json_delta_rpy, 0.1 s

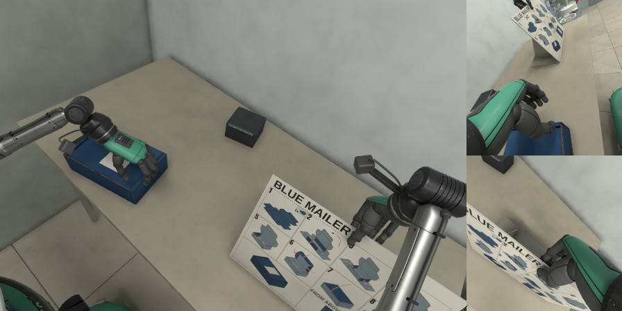R 590 -302 262, -43 0 -90, 89 14 -42, 0, tips 16 37 124, 21 51 125, 4 50 123, -12 48 122, -27 49 110. L 418 204 130, -7 -15 -99, -55 83 -8, 40, tips 15 -19 125, 21 -74 126, 4 -74 125, -12 -75 122, -27 -77 109. Base. Camera 206 -212 775, 55 34 -76, 64 -76 13

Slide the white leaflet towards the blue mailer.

{"right": {"position": {"x": -0.6, "y": 17.0, "z": -0.1}}}
